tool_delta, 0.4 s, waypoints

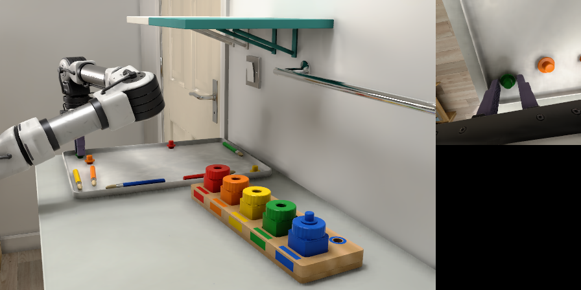R -384 373 1335, 0 100 -1, 41 -1 -91, 30. Base. Camera 402, 0 26 97, 100 -1 0

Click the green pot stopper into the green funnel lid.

R500501498500500500477 B500500500
